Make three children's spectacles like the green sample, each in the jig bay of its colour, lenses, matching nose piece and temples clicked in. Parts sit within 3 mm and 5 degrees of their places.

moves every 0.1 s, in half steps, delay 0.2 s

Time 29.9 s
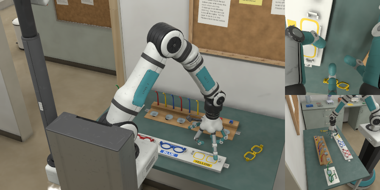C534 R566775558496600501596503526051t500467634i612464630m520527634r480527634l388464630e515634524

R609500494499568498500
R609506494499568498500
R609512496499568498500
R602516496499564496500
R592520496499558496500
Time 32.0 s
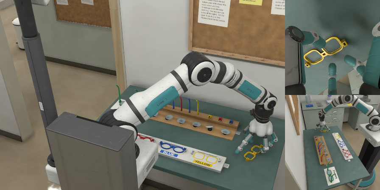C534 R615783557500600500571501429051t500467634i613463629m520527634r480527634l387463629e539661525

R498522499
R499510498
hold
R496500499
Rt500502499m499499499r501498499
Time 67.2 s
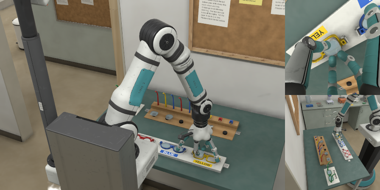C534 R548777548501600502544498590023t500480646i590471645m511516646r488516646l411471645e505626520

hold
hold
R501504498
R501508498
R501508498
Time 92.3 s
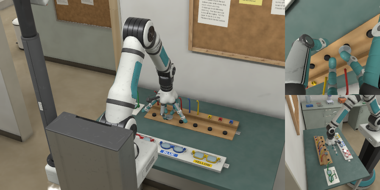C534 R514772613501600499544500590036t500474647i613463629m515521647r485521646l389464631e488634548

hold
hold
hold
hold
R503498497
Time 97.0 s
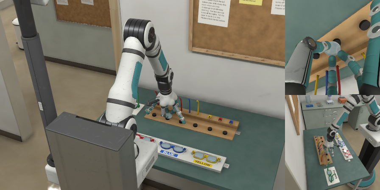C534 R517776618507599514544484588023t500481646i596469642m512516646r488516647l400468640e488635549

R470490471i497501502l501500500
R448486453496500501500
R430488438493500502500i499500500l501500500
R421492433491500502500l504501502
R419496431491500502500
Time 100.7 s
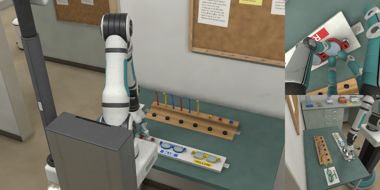C534 R476779583503600500544498590023t500481646i588471645m511516646r488516646l411471645e470625539

R501506498i501500500
Rt500503498i507498497m499498498r503498498l494498497
Rt500497499i513496492m502502499r499502499l487496492
Rt500493500i519494488m504505500r497505500l478493485
Rt500492501i515495489m504506501r496506501
Ri511496492
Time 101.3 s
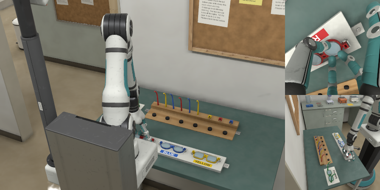C534 R476780583503600500544498590025t500480645i597469641m512516645r488517646l403468641e470625539

Ri505498495l496499496
Ri504499496r500501500
hold
Ri504499496
Ri504499496
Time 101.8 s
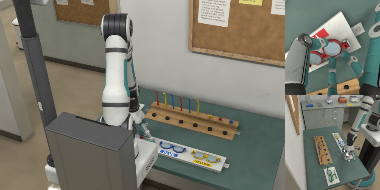C534 R476780583503600500544498590038t500473647i609465633m516522647r484522647l388463630e470625539

R503496497t500502500m499499500r501498500
R512482495t500501500m500499500r500499500
R526466495502498501500t500504499i503499497m498497499r502497499l501501501
R560456493502494501500t500501500i504499496m499499500r501499500l499500500
R589452491501492498500t500501500
R602450490501492498500t500504498i502499498m498497498r502497498l502500502
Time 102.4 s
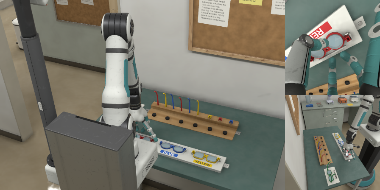C534 R483774583503600501541498591033t500476646i609465633m515520646r486520646l388464629e473622533

R604452491500492500500t500499500i504498496m501500500r499500500l501500500
R606460489500492500500t500503499i503499497m498497499r502497499l501500501
R610468490501492498500t500506498i500500499m497496498r503496498l505502504
R612478491501492498500t500509496i496501503m495494497r505494497l506502505
R613486489501492498500t500497502i504499496m501502502r499502502l498500499
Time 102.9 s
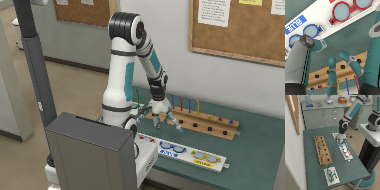C534 R512762580502600502534497594027t500479645i609465633m513517645r487517645l389464631e481619524

R615492488501492498500t500497502i506498494m501502502r499502502l496499497
R614498491501492498500t500494503i505498496m503504502r497504502l495498496
R613500502501492498500
R609500517501492498500i503499497
R591500547501492498500i504499496
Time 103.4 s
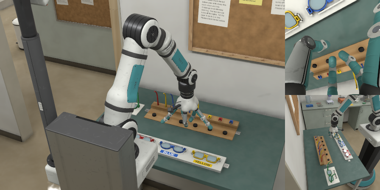C534 R543760579502600503527496596029t500478646i608465633m513518646r487518646l387463629e494624526

R571504575501490498500i504499496
R559516590501490498500
R549528594502492499500
R543542588502492499500
R536550574502494499500
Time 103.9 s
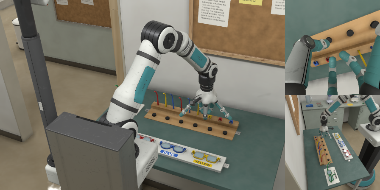C534 R563764600502600504518496598031t500477646i613463629m514519646r486519646l387463629e508637539

R524546550502496499500
R512534526
R504516509502498499500
hold
hold
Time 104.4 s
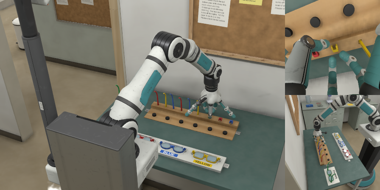C534 R569775612502600505514495599031t500477646i613463629m514519646r486519646l387463629e514650549

hold
hold
hold
R498498499
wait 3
R502508507500502500500
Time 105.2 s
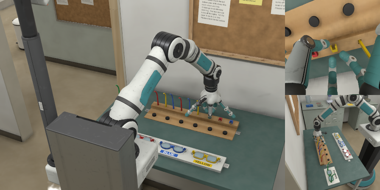C534 R569775612502600505514495599031t500477646i613463629m514519646r486519646l387463629e514650549

R505520514500504500500
R503524511
R501518504
R499510498
hold
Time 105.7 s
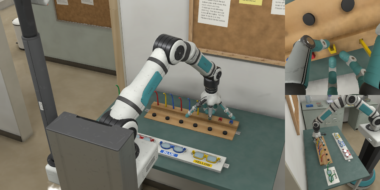C534 R570780615502600505516495599031t500477646i613463629m514519646r486519646l387463629e515654551

hold
Rt500501500m500499500r500499500
Rt500505500m498497500r502497500
hold
Rt500505500m497497500r503497500
Rt500505500m497497500r503497500
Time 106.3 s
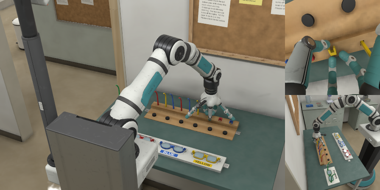C534 R570780615502600505516495599025t500481646i613463629m513517646r488517646l387463629e515654551

Rt500505500m497496500r503496500
Rt500503500
Rt500503498m499499499r501498499
Rt500508496i497501503m497496497r503495497l502501502
Rt500512492i494502505m494492494r506492494l505502505
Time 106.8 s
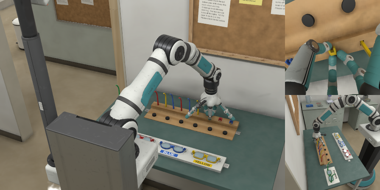C534 R570780615502600505516495599019t500484647i613463629m510514647r490514647l387463629e515654551

Rt500514492i494502505r507491494l507503506
R500488500t500514492i494502505m494492495l507502506
R499478498i494502505m495493496l506502505
R498474491i494502505m495495497r507490494l506502505
R498478485i494502504
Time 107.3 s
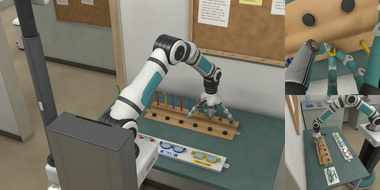C534 R570778615502600505516495599015t500486646i605466635m509512645r490514646l395466636e515653551

R499486489i494502504r508489493
Rt500511494i493502504m494495496
Ri493502504l501500501
Ri493502504
R498498493
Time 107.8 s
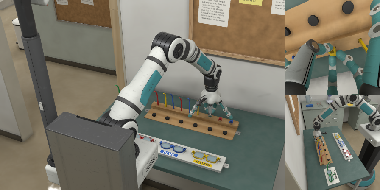C534 R569775613502600505516495599015t500486646i596469642m509512645r490514647l400467640e514650549

R494498476498500499500i496502502
R490498454
R483498425498498499500
R477498401
R475498392496500499500
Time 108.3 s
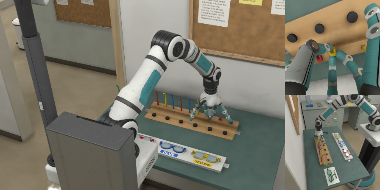C534 R567775603503600504515496599015t500486646i590471645m509512645r490514647l402468641e513645545

R475498392496498499500i499500500m494496497
R475498392496498499500
R474498389
R474498389496498501500
R475498392496498501500
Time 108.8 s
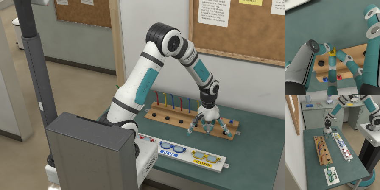C534 R561775573504600502514498599015t500486646i589472645m509513645r490514647l402468641e509633531

R474500396496498499500
R477500403496498499500m493496497r509488492
R484504429
R490510460
R496508484
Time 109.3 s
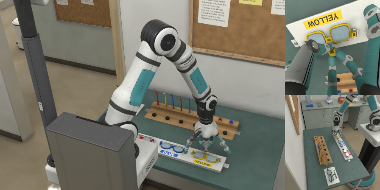C534 R555776547504600499512500599015t500486646i589471645m508513646r489514647l402468641e506627519

R499502496498500499500
hold
hold
R500504500
R500510500
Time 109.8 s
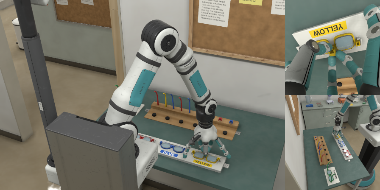C534 R554777545504600498512501599015t500486646i589471645m508513646r489514647l402468641e506627519

R501512498
R501510498
R501508498
R498506499
Rt499511494r510488491
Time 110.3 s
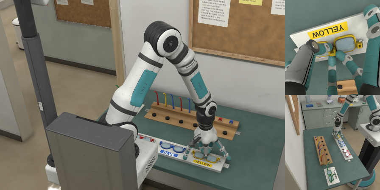C534 R554780545504600498512501599015t500486646i589471645m508513646r489514647l402468641e509629520

Rt499511494r511488491
Rt499511494m495497497
Rt499511494
Rt499508496m496498498r508491494
Rt500503498m499499499r503497498l499500500
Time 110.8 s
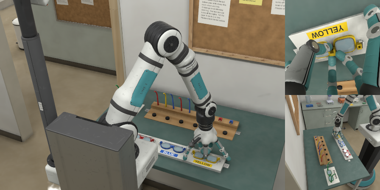C534 R554780545504600498512501599015t500486646i589471645m508512645r489514646l402468641e509629521

Rt500499500m500500501r499500500
Rm500501500r500501500
Rm501501500
Rt500500499m501502500r500501499l501500501
R501500498t500497499i502499499m503504500r498502499l500500501
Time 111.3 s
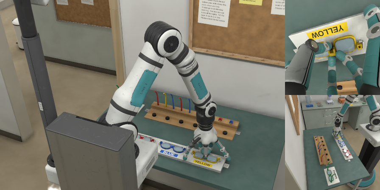C534 R554780545504600498512501599018t500484647i589471645m508513645r488515647l401468641e509629521

Rt500496500m503505501r498503500l499500500
Rt500496500m503505501
Rt500499500m503504501r500501500
Rm503504501r501499500
Rm502504502
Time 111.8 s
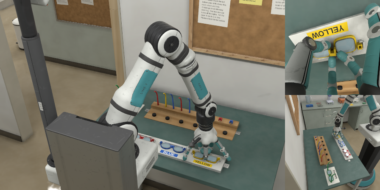C534 R554780545504600498512501599025t500480646i590471644m511516645r486518646l401468641e509629521

Rm502503502
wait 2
R499486498500506500500
R499474498501516502500
R501478498503540503500t500499500i508497496m500499500l495498496
R502490499503562505500i512496493r500501500l491497493
R501500498503556505500t500498501i513496492
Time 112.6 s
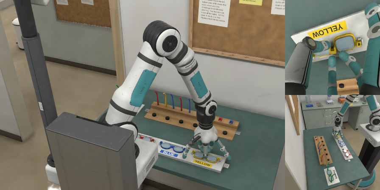C534 R554777545503600499522501598026t500480646i591471644m513519647r487516646l400468640e507627519

R501508498501536502500i512496491l492497493
R501514498500516500500i510497493l494498495
R500516500500504500500t500502500i509497493m500499500r501499500l495498496
R498508499t500506500m498496500r503496500
hold
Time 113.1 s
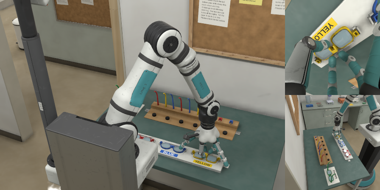C534 R555779545500600499555500583027t500478647i609464632m512518646r487517646l389464631e510629520

R499498498t500505500m497496500r503496500
Rt500506500m499500500r501500500
Rt500503499m498498499r502498499
Rt500507495i498501502m496494496r504494496l503501503
Rt500511492i495502505m493490493r507489493l506502505
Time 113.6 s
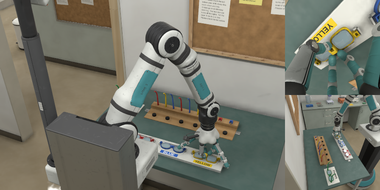C534 R555780545500600500555500583019t500485648i613463629m511516647r489515647l387463629e510629520

Rt500512492i493502506m493489493r508489493l506502505
Ri493502506m493490494r507490494l506502505
Rt500511494i494502505m493491495l506502505
Ri494502505l506502505
Rl506502504
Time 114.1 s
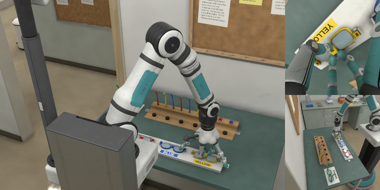C534 R555780545500600499555500583016t500486646i606465635m511514646r490513646l393465634e510629520

R499500498500498500500l506502504
R501500498500486500500i498501501l506502504
R502500499500476500500t500508496m494494496r505493496
R501500498500484500500t500503499i501500500m498498499r502498499l499500500
Rt500500499m500501500r500501500l497499498
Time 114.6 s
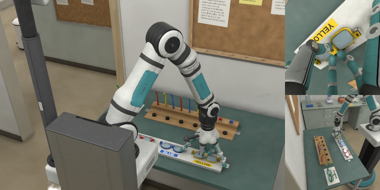C534 R555780545500600499549501587016t500486646i600468640m511514646r491513646l403468641e510629520

Rt500500499i501500500
Rt500499500i501500500m501500500r499500500
Rt500499500m501500500r499500500
Rt500497500m502502500r498502500
Rt500497499m502503499r498503499
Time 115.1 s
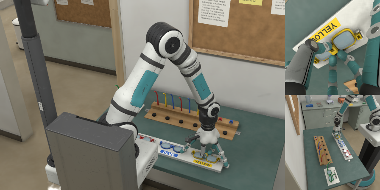C534 R555780545500600499545501589019t500484646i601467639m511515647r490515647l401468640e510629520

Rt500498500i501499499r499502500
Rt500497500i505498496m501501500l494498496
Rt500498501i508497494m499500501l491497493
Rt500498501i507498495l491497493
Ri510497491r499500500l493498494
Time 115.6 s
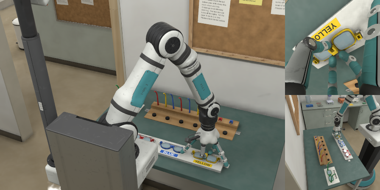C534 R555780544500600499545501589026t500480646i600467640m514518646r488517646l397466638e510629520

Ri507498494l493498494
Ri506498494l496499496
R500498500500496500500l498499498
R498498499500488500500i502499498
R496500499502480501500l497499497
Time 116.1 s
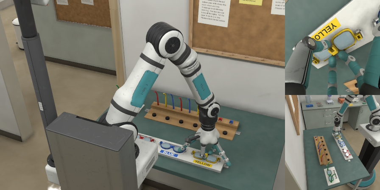C534 R555780544500600499545501589027t500479647i611464631m512518647r487517646l389464631e510629520

R497500497502484501500l498500498
Rl499500499
Rl498499498
Rt500502500m499498500r501499500l498499498
Rt500505500m497495500r503496500
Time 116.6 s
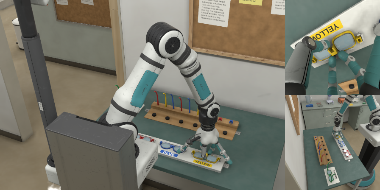C534 R555780545500600500535500594027t500479647i613463629m512518647r487517647l389464631e510629520

Rt500506500
Rt500506500m497495500r503496500
Rt500506500m499499499r500500499
Rt500503498m497496498r502497498
Rt500508495i496501504m495492495r505493496l503501502
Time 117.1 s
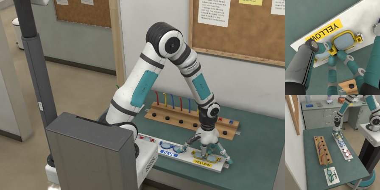C534 R555780545500600500535500594020t500484647i613463629m511515648r489515647l387463629e510629520

Rt500512492i494502505m492488493r508489494l506502505
Rt500512492i494502505m492488492r508489493l506502505
Ri494502505m492489493l506502505
Ri494502505l506502505
Ri494502505r507491494l506502505
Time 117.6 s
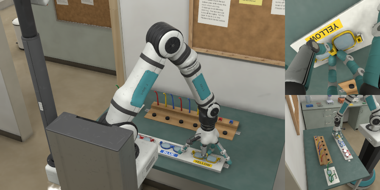C534 R555780545500600500535500594017t500486646i607465634m510514647r490514646l393465634e510629520

Ri494502504l506502504
R499500498500504500500i495502504l506502504
R498500499498520499500t500511494l506502504
R498500499498534499500t500509495i497501502m494492495r506493495
R498500499500526500500t500503499i499500500m498498499r502498499l499500500
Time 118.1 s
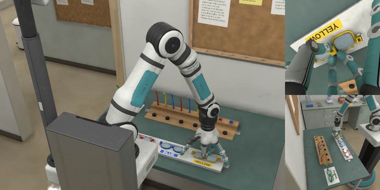C534 R555780545500600500538500593017t500486646i599468640m510514647r490514646l402468640e510629520

Rt500500499i501499499m500501500r500501500l497499498
Rt500500499i501500499r499501500
Rt500500499i501500499m500501500
Rt500499500m501501500r499501500
Rt500497500i504499498m502503500r498503500
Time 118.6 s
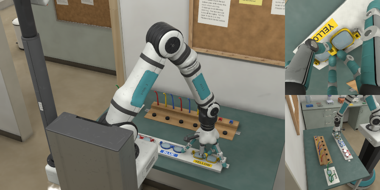C534 R554780545500600500551500586019t500484646i594469644m511514647r489515646l401468640e510629520

Ri506498496m503504500r498503500
Rm503504501r498503500
Rm501502501
Ri505498497
hold
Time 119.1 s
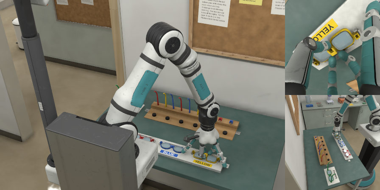C534 R554780545500600500551501586026t500481646i593470644m513518647r487517646l401468640e510629520

hold
R501488498i504499497r499501501
R499478498500498500500t500500501i515495487m498497500r500501501l487496489
R496480491500492500500t500504500m496495499r502497500
R495486486500486500500t500504500m496495499r503496500
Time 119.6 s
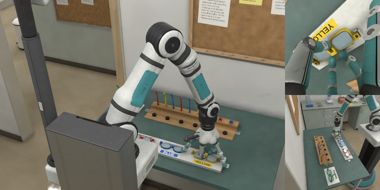C534 R555779545500600500551501586027t500481646i598468641m513518647r486519646l400468640e509628519

R497494489500490500500t500504500m497495499r503496500
Rr503496500
R499502498m500499500r501499500
Rt500504498i504499497m498497498r503497498l500500501
R499502498t500501500i505499496m499500500r501499500l499500500
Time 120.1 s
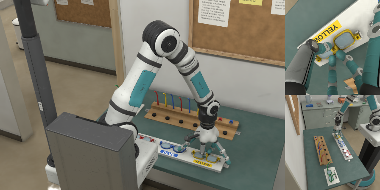C534 R554776543500600499545501589016t500485647i608465633m509512646r490514647l388464629e507627518

R498504499t500501499m499499499r501498499
R498508499t500504498i500500499m498497498r502496498l503501503
R501512498t500499501i501499498m501500501r500499501l501500500
R501514498i502499497r500500501
R497518497i504499496m501504503r499502503l498499498
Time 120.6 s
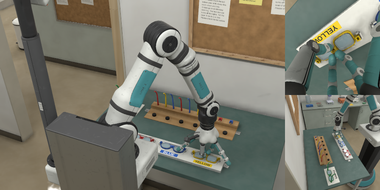C534 R554778543500600499545501589010t500488645i611464631m508511645r492512645l387464629e508628518

Ri504499496r498504503l498499498
R495514495m501507504r498505504
R495504495m502507504r498506504l498500498
R495494495t500498500m503510505r496508505
R497490497t500494500m506512504r493510504l499500499
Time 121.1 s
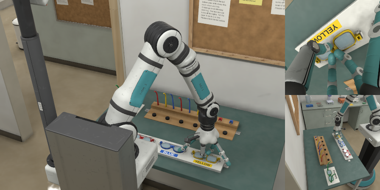C534 R554778543501600500545500589008t500486647i609465633m508508644r493509645l388464630e509628518

R500490500t500493500m507513502r492511502
R503494505m503504499r496505499
R506500510m501499498r499500498
R502504507
R499506502m499497499r501498499
